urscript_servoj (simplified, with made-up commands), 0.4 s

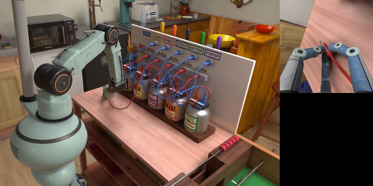R joints -17 60 105 106 45 11, 442 328 26, 9 76 -64, -6 -64 -76, 10, tips 0 -12 144, 14 5 144, -12 4 145. Torso joints 310. Base. Camera -334 -948 844, 57 67 -47, 77 -64 3
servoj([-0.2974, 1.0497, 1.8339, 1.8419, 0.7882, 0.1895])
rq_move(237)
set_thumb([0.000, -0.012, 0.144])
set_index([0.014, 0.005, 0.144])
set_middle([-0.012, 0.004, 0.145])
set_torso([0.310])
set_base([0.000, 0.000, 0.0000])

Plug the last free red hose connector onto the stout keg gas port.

servoj([-0.3961, 0.8056, 2.0584, 1.8642, 0.6080, 0.1063])
rq_move(255)
set_thumb([0.000, -0.003, 0.140])
set_index([-0.002, -0.001, 0.136])
set_middle([0.004, -0.002, 0.135])
set_base([0.000, 0.000, -0.0002])
